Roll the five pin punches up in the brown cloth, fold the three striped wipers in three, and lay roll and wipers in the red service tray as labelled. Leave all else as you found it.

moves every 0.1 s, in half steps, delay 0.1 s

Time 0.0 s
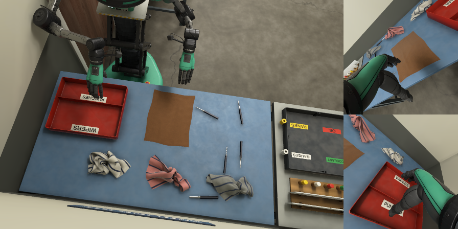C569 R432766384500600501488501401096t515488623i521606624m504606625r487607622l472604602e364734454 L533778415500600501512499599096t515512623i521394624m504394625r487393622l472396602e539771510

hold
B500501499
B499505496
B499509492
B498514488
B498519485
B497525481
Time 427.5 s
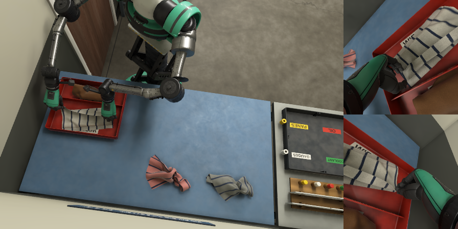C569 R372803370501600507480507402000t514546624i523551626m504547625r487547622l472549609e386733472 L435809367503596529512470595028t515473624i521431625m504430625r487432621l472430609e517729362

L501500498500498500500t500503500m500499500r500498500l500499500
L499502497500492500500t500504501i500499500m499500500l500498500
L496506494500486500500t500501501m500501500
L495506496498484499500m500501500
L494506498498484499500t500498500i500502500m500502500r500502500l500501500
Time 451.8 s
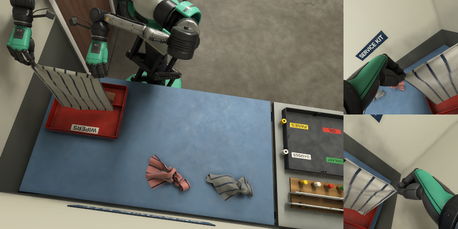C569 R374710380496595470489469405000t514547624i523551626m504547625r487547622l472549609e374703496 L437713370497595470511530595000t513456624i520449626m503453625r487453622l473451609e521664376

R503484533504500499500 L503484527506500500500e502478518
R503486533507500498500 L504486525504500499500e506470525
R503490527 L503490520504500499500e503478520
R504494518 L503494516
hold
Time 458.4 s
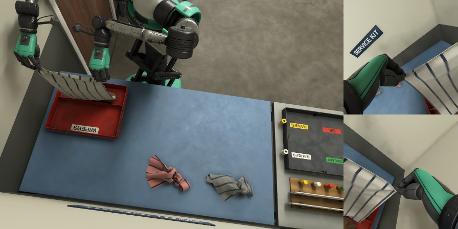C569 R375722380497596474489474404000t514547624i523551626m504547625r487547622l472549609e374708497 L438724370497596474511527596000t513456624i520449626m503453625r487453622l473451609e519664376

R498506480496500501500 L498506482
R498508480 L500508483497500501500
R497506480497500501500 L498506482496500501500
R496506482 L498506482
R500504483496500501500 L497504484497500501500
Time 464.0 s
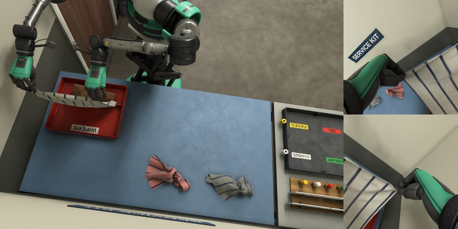C569 R372728358496594466489466407000t514547624i523551626m504547625r487547622l472549609e379710478 L435727350496594466511534593000t513456624i520449626m503453625r487453622l473451609e521668372

R498504493 L499502496
R499508491 L499508491
R500512489 L500512489
R498516487e504498489 L500516489
R498520487 L498518487
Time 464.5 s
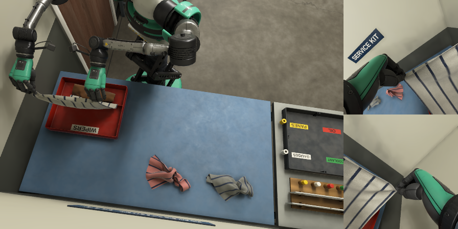C569 R372730355496594466489466407000t514547624i523551626m504547625r487547622l472549609e380711476 L435728348496594466511534593000t513456624i520449626m503453625r487453622l473451609e521669372

R498520487 L499520485
R498522487 L499522485e494504498
R498522487 L498524487
R498520487 L496520486
R500520487 L498522487
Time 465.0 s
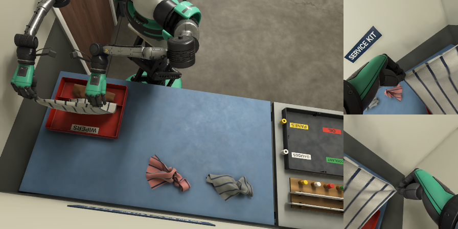C569 R371735352496594466489466407000t514547624i523551626m504547625r487547622l472549609e381712474 L435733345496594466511534593000t513456624i520449626m503453625r487453622l473451609e520671371

R498520489 L498520487
R498520489 L500518489
R500518489 L500516489
R499516491 L499516491
R499516491 L499518491
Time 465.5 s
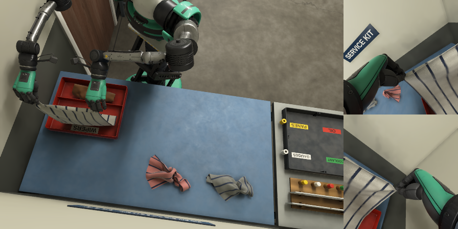C569 R371740349496594466489466407000t514547624i523551626m504547625r487547622l472549609e382714471 L434739342496594466511534593000t513456624i520449626m503453625r487453622l473451609e519673369

R499518491 L499520491
R499518491 L499520491
R499518491 L499518491e500522489
R499518491 L499518491e500526487
R501518492 L501518492
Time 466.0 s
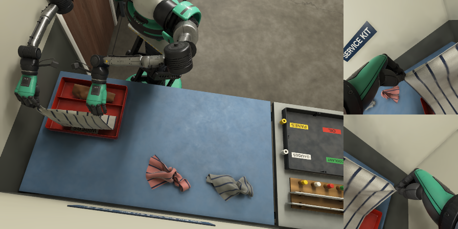C569 R371745347496594466489466407000t514547624i523551626m504547625r487547622l472549609e384716469 L434744339496594466511534593000t513456624i520449626m503453625r487453622l473451609e519677368

R501516492 L501518492
R498516493 L501518492
R498516495 L500518494
R499512496 L499512496
R501508498 L499508497
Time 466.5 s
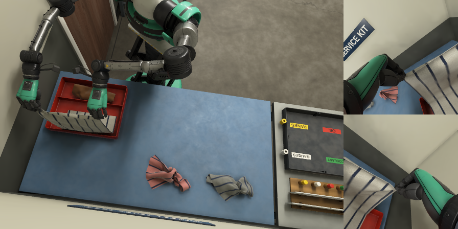C569 R370749345496594466489466407000t514547624i523551626m504547625r487547622l472549609e385718467 L434749337496594466511534593000t513456624i520449626m503453625r487453622l473451609e518681366

hold
R500500500
hold
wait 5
R501502503 L501504503
R501506504 L501508504
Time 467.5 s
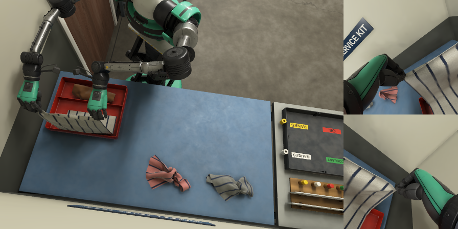C569 R370751344496594466489466407000t514547624i523551626m504547625r487547622l472549609e385719466 L434750337496594466511534593000t513456624i520449626m503453625r487453622l473451609e518681366

R501514509 L502516507
R500518511 L500522511
R502522513 L502526513499498502500
R503522516 L502526513
R502522518e491504520 L503526516
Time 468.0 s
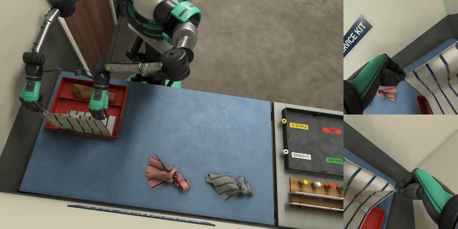C569 R371754346496594466489466407000t514547624i523551626m504547625r487547622l472549609e384721469 L434754339496594466511534593000t513456624i520449626m503453625r487453622l473451609e516683365

R502522518 L502524518e494526492
R502520518 L502522518e496524492
R502522520 L504524518e496520494
R502520520503500499500 L502522520
R502520520 L501520522503500499500
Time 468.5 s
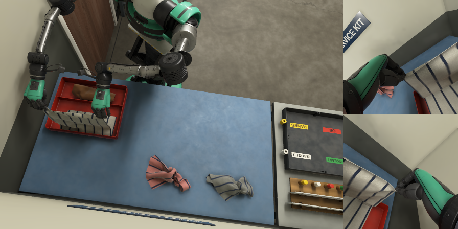C569 R371760351496594466489466407000t514547624i523551626m504547625r487547622l472549609e382723474 L435761343496594466510534593000t513456624i520449626m503453625r487453622l473451609e515688364

R503520522 L503520522
R505520523502500501500 L505518523
R502518524 L505518523502500501500
R504518525503500499500 L504520525
R502518524 L502520524503500499500
